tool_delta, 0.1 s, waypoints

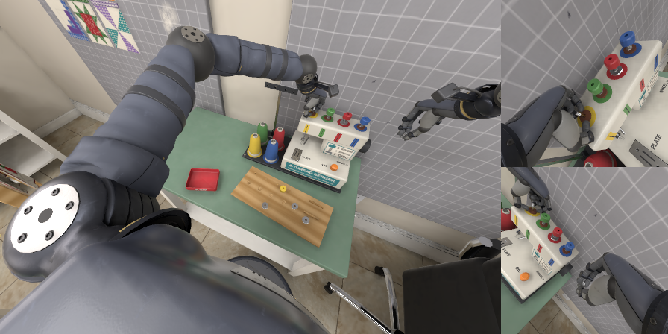R 458 342 366, 0 100 -1, 13 1 99, 3, tips 15 36 124, 24 54 125, 6 54 125, -10 43 56, -22 42 51. L 243 423 559, 0 100 0, -78 0 -62, 10, tips 18 -28 106, 18 -64 108, 6 -44 72, -10 -40 64, -21 -39 58. Base. Head 32 54. Camera 627, 0 81 58, 100 0 0

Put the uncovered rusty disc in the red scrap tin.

R500500500500500500497t500507498i499495498m500495498r499500500l501499500 L500500494500500499490t500498499i500504499m500500498r500500498l501500498 B500500500 E499500
